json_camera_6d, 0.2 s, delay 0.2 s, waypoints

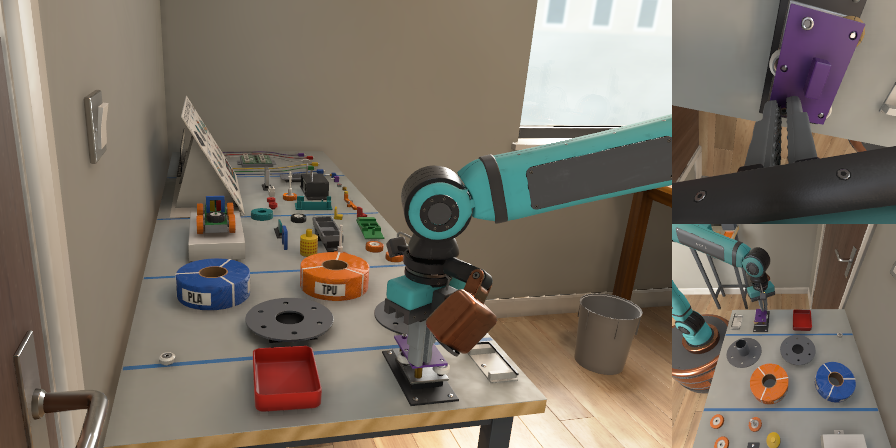R 119 184 820, -4 94 32, 78 -17 60, 7. Base. Camera 494, 4 -95 -32
{"arm": {"position": [0.119, 0.184, 0.820], "rotation": [-0.621, -0.279, 0.732, 0.782, -0.172, 0.599], "gripper": 0.007}, "base": [0.000, 0.000, 0.000]}

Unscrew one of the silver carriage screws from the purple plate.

{"arm": {"position": [0.119, 0.184, 0.820], "rotation": [-0.964, -0.122, 0.237, 0.264, -0.301, 0.916], "gripper": 0.017}, "base": [0.000, 0.000, 0.000]}
